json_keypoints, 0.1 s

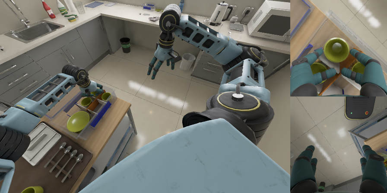R 399 -332 230, 0 0 -100, 0 100 0, 112, tips 19 -66 131, 19 66 131, -19 66 131, -19 -66 131. L 597 27 62, 20 -6 -98, -31 -95 0, 64, tips 18 35 131, 19 -45 131, -19 -13 105, -19 13 106. Base. Camera 113 -41 579, 46 -31 -83, -55 -83 0
{"right": {"points": [399.5, -332.0, 350.2, 399.2, -397.6, 230.0, 399.2, -265.9, 230.3], "thumb": [18.6, -65.9, 131.2], "index": [18.6, 65.7, 131.2], "middle": [-18.6, 65.7, 131.2], "ring": [-18.6, -65.7, 131.2]}, "left": {"points": [573.1, 34.5, 179.7, 584.3, -12.9, 62.2, 610.0, 67.1, 62.4], "thumb": [18.3, 34.9, 131.4], "index": [18.6, -45.2, 131.4], "middle": [-18.6, -13.1, 105.3], "ring": [-18.6, 13.4, 106.3]}, "base": [0.0, 0.0, 0.000]}

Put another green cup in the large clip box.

{"right": {"points": [399.1, -331.9, 350.5, 398.8, -397.5, 230.3, 398.8, -265.8, 230.6]}, "left": {"points": [573.3, 35.4, 226.9, 584.6, -11.9, 109.5, 610.1, 68.0, 109.7], "thumb": [18.3, 34.6, 131.4], "index": [18.6, -45.1, 131.4], "middle": [-18.6, -12.7, 106.0], "ring": [-18.6, 13.8, 106.6]}, "base": [0.0, 0.1, 0.000]}
